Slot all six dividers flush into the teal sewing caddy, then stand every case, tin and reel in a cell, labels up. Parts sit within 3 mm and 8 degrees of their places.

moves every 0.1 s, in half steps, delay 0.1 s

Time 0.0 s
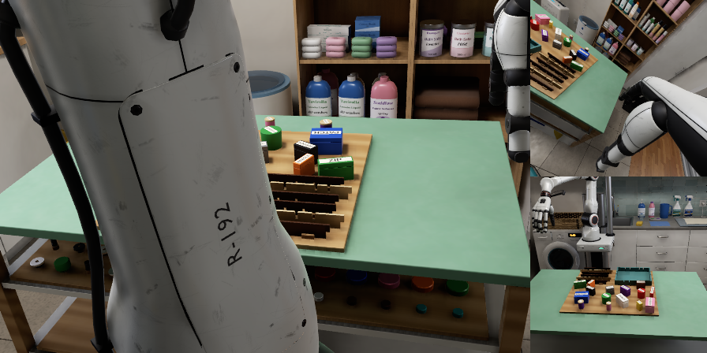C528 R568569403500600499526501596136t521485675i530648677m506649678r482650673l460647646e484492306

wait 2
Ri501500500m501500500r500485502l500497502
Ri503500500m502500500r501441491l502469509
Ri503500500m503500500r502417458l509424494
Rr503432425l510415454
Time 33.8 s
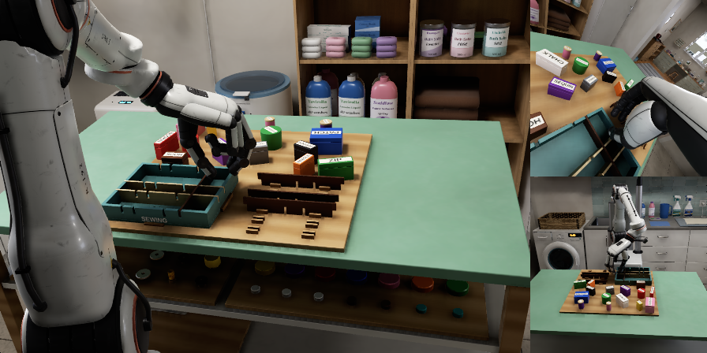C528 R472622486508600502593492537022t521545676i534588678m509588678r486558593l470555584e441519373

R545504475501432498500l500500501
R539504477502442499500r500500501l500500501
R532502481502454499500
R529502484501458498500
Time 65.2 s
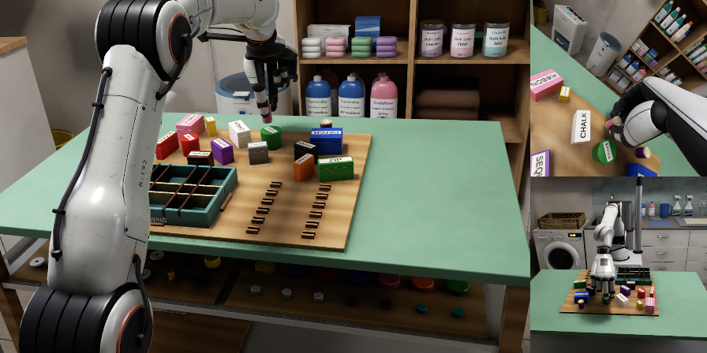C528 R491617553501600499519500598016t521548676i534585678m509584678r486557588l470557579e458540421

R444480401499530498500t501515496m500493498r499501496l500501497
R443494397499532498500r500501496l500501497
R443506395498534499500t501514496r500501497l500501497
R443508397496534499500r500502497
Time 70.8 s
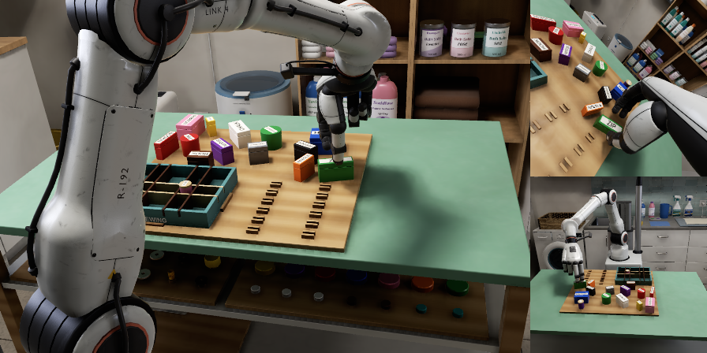C528 R525621497500600499496501600043t522534676i534598678m509599678r486557593l470556584e464526392

hold
hold
R498516499t500503500i500496500m500497500
R498534499t500504500i500494500m500495500
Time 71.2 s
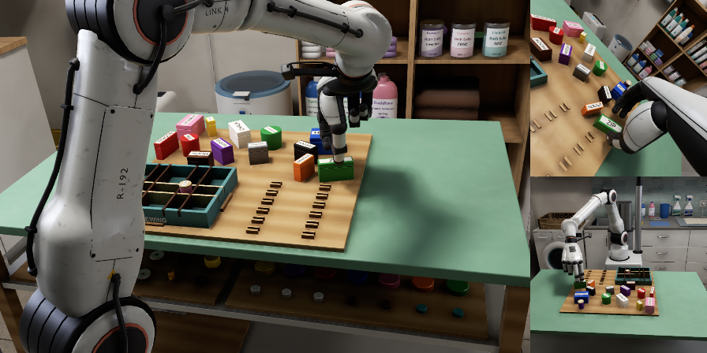C528 R525621497501600500496500600043t522534676i534598678m509599678r486557593l470556584e464526392

R498534501t500504500i500494500
R499522498t500504500i500494500m500495500
R499510498i500494500m500495500
R499502498t500503500i500494499m500495500
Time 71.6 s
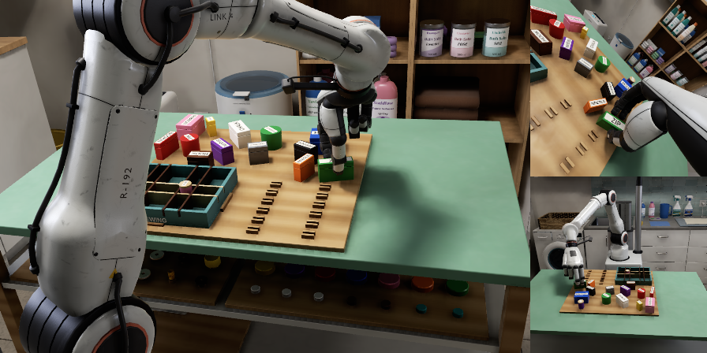C528 R525628497500600500496500600030t522539676i534590678m509592678r486557593l470556584e466527393

Rt499504500i500494499m500495500
Ri500495500m500495500
R498496499t500499500i500501500m500495500
R498492499t500501500i499500500m500499500
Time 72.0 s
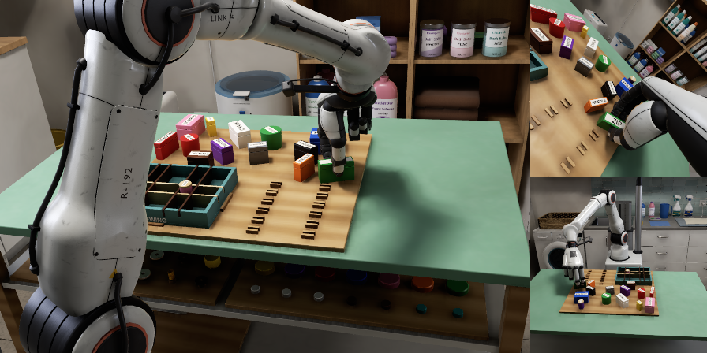C528 R525628497501600500496500600022t521542677i534585678m509587678r486557593l470556584e466527393

R499478498t501508498i499497499m500499499r500500499l500500499
R499462498t501514497i499494499m500497498r500500496l501500496
R498442499t501516496i499493498m499494497
R491432498500496500500t501514496i499492497r500500496l501501496
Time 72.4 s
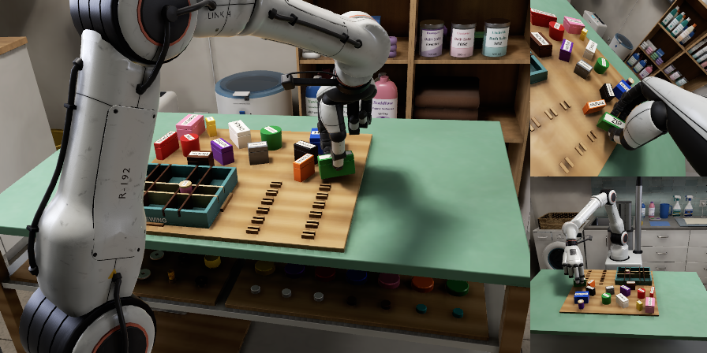C528 R525622497501600500496500600020t521544676i534585678m509586678r486557591l470556582e464526391

R466438497500482500500t501514496i499491497m499492497r500500496l501501496
R435460497498468501500r500501496
R402478498500450500500r500501496l500501497
R379494498500438500500r500501496l500501497
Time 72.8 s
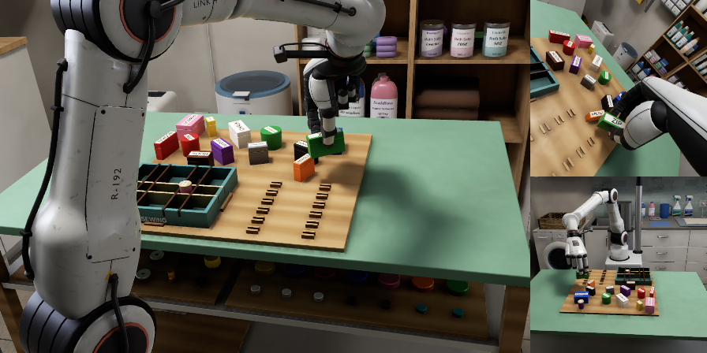C528 R518612497501600500483500599020t521544676i534584678m508585678r486557586l470557578e461524389

R370502496499434502500
R368504496499432504500r500501497l500501497
R370506496499430504500
R371508498499432502500r499502498l500501498
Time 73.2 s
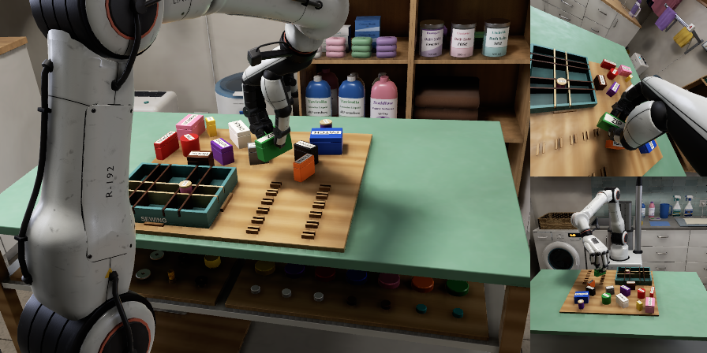C528 R491611496502600501439500579020t521544676i534584678m508585678r486558582l470558574e457523389

R373506497499434502500
R377504496497436505500
R406504497497452505500m500494498r500502499
R439504498499468504500
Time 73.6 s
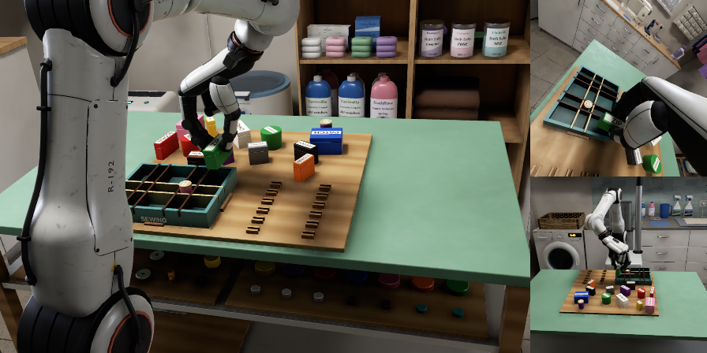C528 R464612496501600501408501539020t521544676i534584678m508585678r486559580l469559572e454525394

R470500498499484504500
R491500498
hold
hold
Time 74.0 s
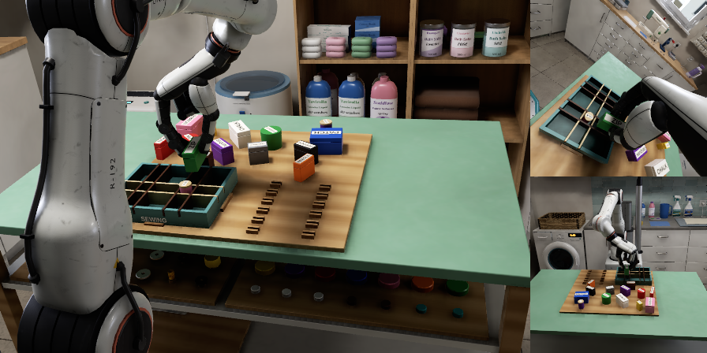C528 R455613496500600501403500526020t521544676i534584678m509586678r486561580l469559572e453525397

R500520500493506504500
R501538502487510506500
R501536502
R499520498
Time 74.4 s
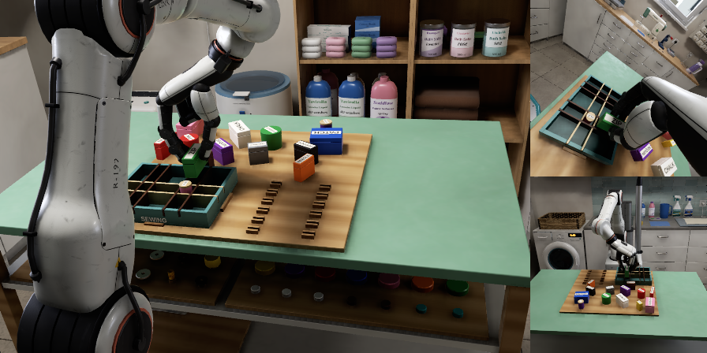C528 R455617496497600496404499529020t521544676i534584678m509586678r486561580l469559572e454527400

R499514496500502500500
R499518498
R500522500
R501520498
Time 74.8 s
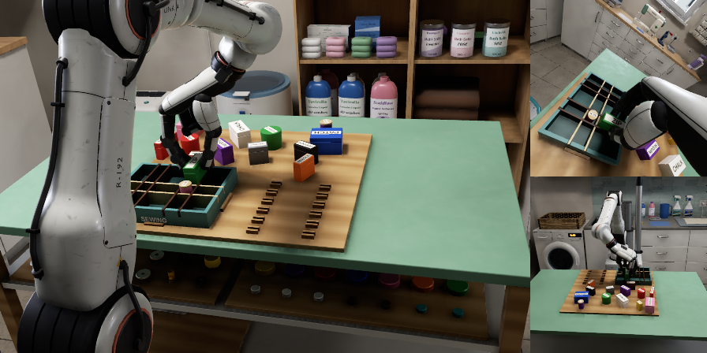C528 R455623496497600494405499531020t521544676i534584678m509586678r486561580l469559572e455528402

R501510496
hold
hold
Rt501511497i499494498m500495498
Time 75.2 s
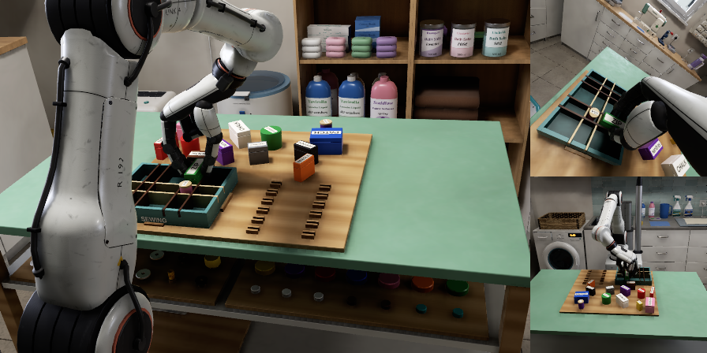C528 R455624496497600495405498531020t521544676i534584678m509585678r486561580l469559572e455528402

R499500498t500504499i499498499m500498499
Rt500499500i500501500m500501500
R499498498t500499500i500502500m500502500
R501492498t500499500i500502500m500502500
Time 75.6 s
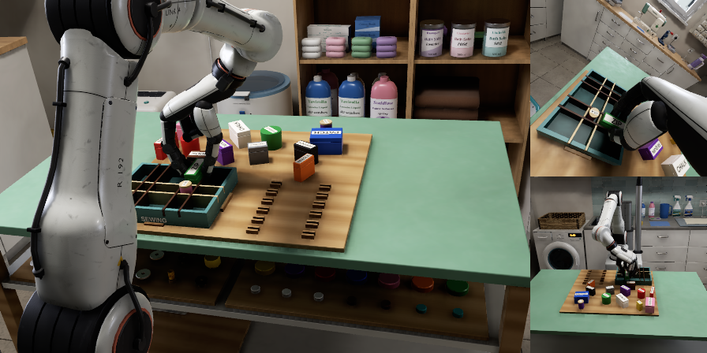C528 R455625496497600495405498531022t521542676i534585678m509586677r486561580l469559572e455528402

R501484498t500498500i500502500m500503500
R501466498t500495500i500507500m500507500r500499502l500499502
R508456498t500495500i500509500m500508500r500498506
R534468501502506499500t501498500r500498505l501497507
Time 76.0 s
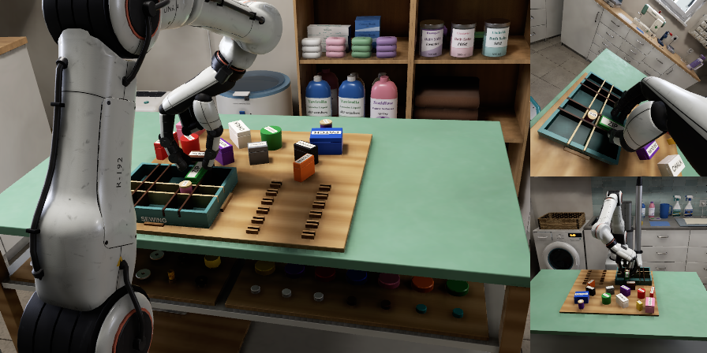C528 R456618496497600495405499531034t521537676i534592678m509593677r486559582l469558574e454527401

R563490504502514499500r500498509l501498504
R593504506502520499500l501497505
R614508508503522497500r500499506l501498504
R625510510503524497500
